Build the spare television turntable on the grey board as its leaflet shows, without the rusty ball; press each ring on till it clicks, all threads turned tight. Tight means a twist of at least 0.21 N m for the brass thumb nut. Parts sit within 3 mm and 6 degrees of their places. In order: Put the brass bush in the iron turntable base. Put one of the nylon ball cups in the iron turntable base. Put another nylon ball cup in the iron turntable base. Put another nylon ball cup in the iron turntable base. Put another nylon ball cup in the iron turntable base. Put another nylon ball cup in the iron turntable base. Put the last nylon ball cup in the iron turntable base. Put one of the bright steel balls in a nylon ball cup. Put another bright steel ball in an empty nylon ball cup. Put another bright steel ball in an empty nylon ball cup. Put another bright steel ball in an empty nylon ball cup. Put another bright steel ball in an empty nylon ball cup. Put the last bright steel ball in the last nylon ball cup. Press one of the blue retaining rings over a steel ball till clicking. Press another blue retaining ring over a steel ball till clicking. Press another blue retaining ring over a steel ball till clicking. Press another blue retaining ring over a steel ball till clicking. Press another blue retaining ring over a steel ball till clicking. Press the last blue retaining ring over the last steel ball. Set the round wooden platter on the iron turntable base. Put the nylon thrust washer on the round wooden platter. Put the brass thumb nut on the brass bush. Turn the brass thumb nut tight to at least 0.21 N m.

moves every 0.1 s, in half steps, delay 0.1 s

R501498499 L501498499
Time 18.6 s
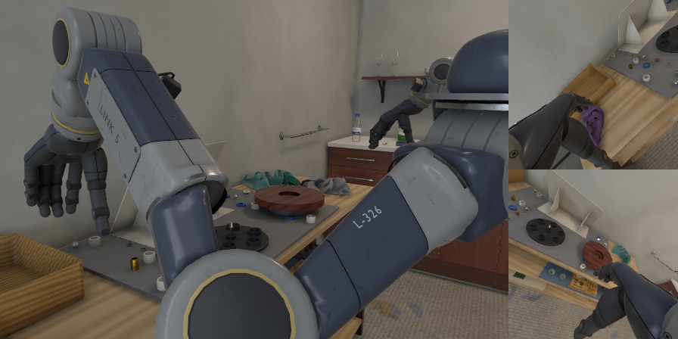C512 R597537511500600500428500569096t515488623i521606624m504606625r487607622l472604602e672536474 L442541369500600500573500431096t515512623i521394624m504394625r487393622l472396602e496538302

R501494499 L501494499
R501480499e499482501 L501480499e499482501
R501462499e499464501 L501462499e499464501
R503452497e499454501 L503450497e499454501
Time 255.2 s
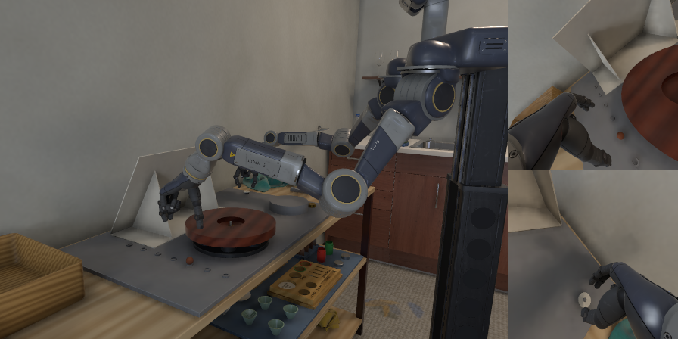C512 R492601650500600500402500520046t515517624i524578625m506578625r490540566l479539560e590548618 L455580475500600500585500447093t515507624i524399626m506399625r490460566l478461560e547552440

hold
R504498499500502500500
hold
hold
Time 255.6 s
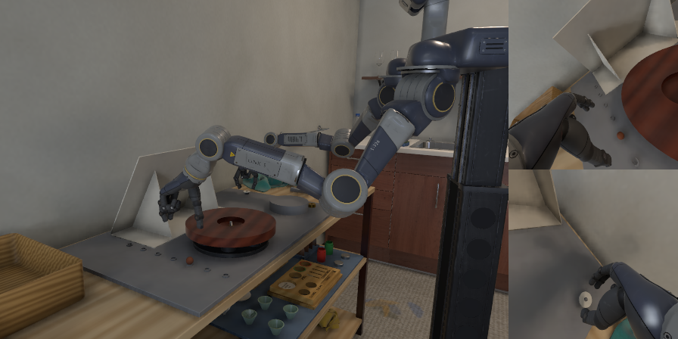C512 R492602650500600500402500520046t515516624i523577625m506578625r490540566l479539560e590548617 L455579475500600500585500447093t515507624i524399626m506399625r490460566l478461560e547552440

hold
hold
R501498497
L501500497
R501498497
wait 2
R506510498
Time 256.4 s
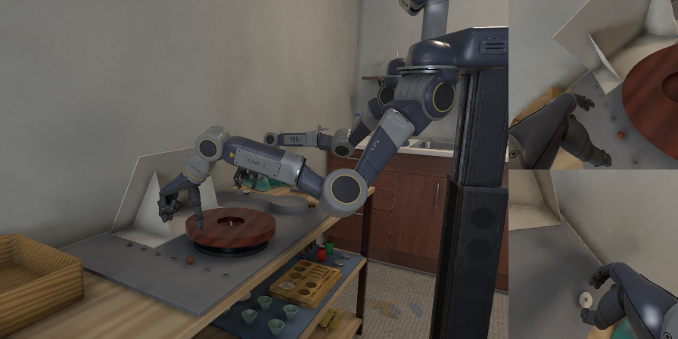C512 R491602650500600500402500520046t515516624i523577625m506578625r490540566l479539560e590548617 L454580474500600500585500447093t515507624i524399626m506399625r490460566l478461560e546552440

R506522500500498500500t500504500i500496500m500496500
R506522500t500511500i500489500m500488500
R503516501t500504500i500499500m500498499r500500499l500500499
R502508499i500499500m500498500l499500500
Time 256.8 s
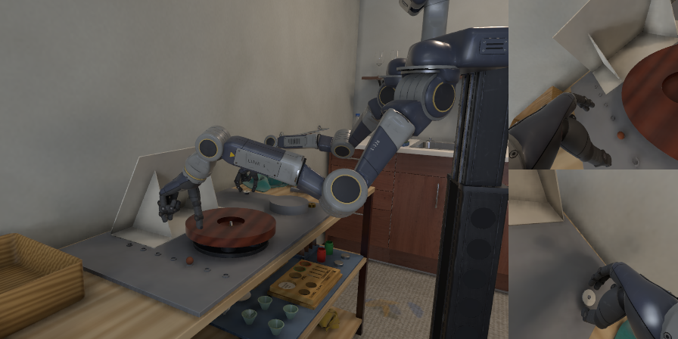C512 R492605650500600500402500520037t515521624i523572625m506573626r490540566l479539560e590549617 L454580474500600500585500447093t515507624i524399626m506399625r490460566l478461560e547552440

Rt500503500i500496500m500496500
Rt500503500i500495500m500495500
Rt500504500i500495500m500496500r500500501l501500500
Rt500501500i500499500m500499500
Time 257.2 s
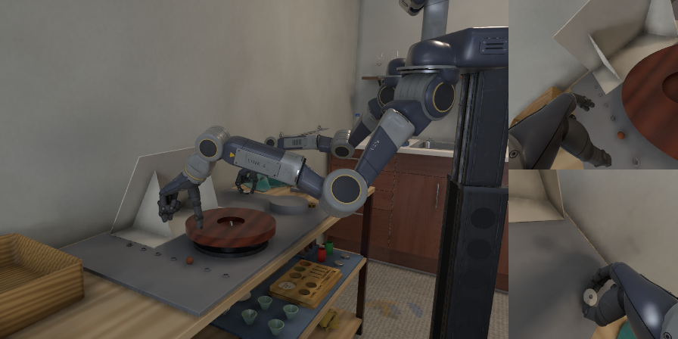C512 R492607650500600500402500520028t515524624i523568625m506568625r490540566l478539560e589549616 L454580474500600500585500447093t515507624i524399626m506399625r490460566l478461560e547552440

Rt500505499i500498499m500497499r500500498l501500498
Rr500500497
R501488497t500506499i500498500m500496499r500500497l500500497
R501460497r500500497
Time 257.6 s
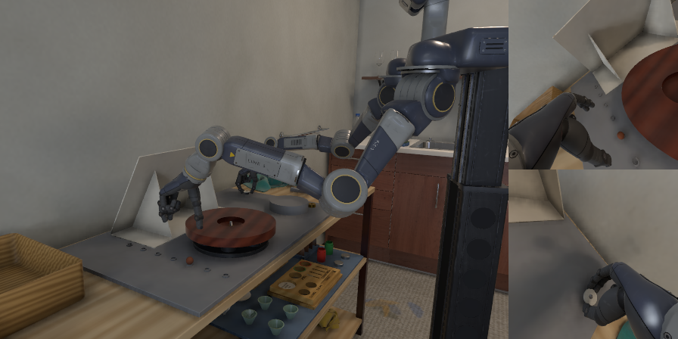C512 R492607650500600500402500520027t515525624i524567625m506567625r490540564l479539558e589549616 L454580474500600500585500447093t515507624i524399626m506399625r490460566l478461560e547552440

R501426491r500500497l500500497
R501396479e509482522
R500388456500496500500e505480522
R499402425500494500500r500501499l500501499e499488509
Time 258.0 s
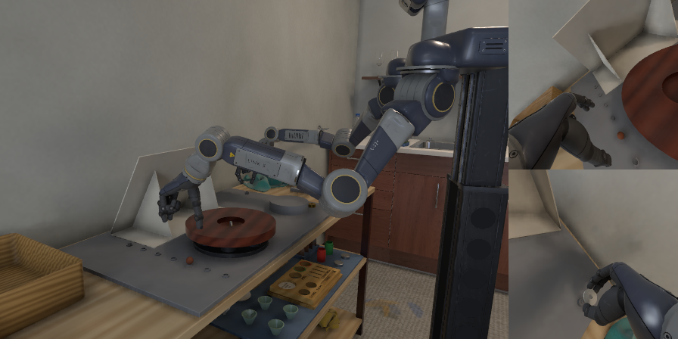C512 R492592648500600500402500520026t515526624i524566626m506567625r490540561l479539555e591547619 L454580475500600500585500447093t515507624i524399626m506399625r490460566l478461560e547552440

R496428398499492498500e492498496
R495460380499492498500e487508487
R491482370499490498500i499498499r499501499l500501499
R491494368498490501500
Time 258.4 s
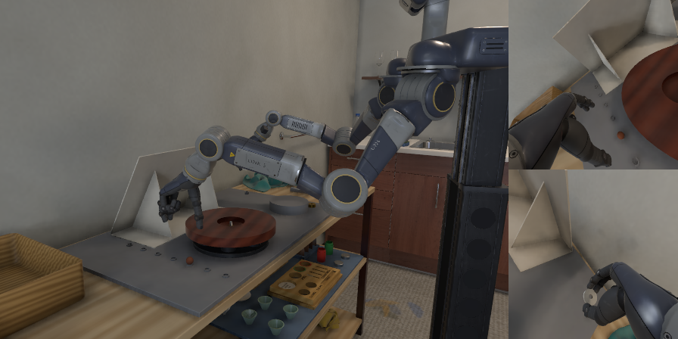C512 R490576624500600501401500514026t515526624i524566626m506567625r490541560l478540554e590548618 L454580474500600500585500447093t515507624i524399626m506399625r490460566l478461560e546552440

R493498370498490501500
R495500369500490500500e472508473
R493498370500490500500e466502473
R493500370499490498500e460500469
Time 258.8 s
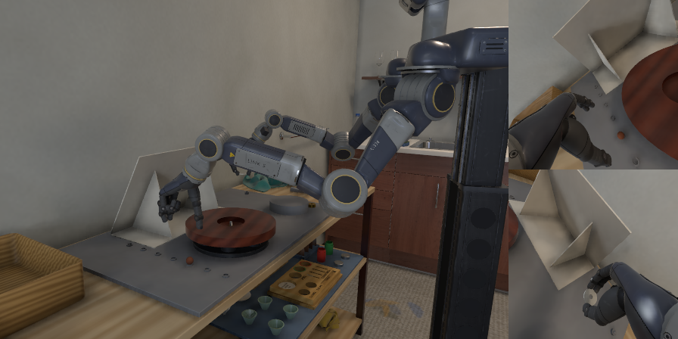C512 R488576596500600501400500506026t515525624i523566625m506567625r490541559l478541553e585551611 L454580474500600500585500447093t515507624i524399626m506399625r490460566l478461560e546552440

R493500370499490498500e457498464
R493498370498490501500e456496462
R494498372498490501500e453492459
R494498372500490500500e449488453
